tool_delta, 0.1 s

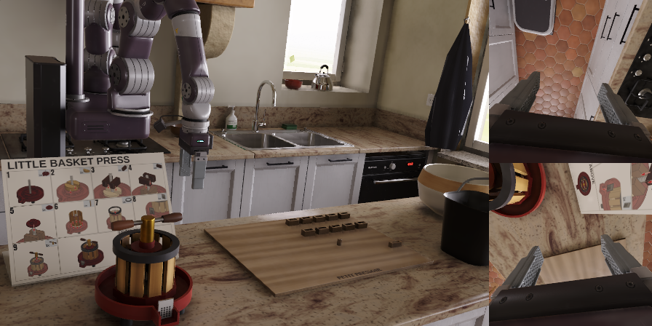R -101 375 1219, -1 100 1, -41 -1 91, 94. L -490 264 2026, 0 100 0, -49 0 87, 94. Base. Camera 623, 2 26 97, 100 -10 0

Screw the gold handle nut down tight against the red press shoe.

done
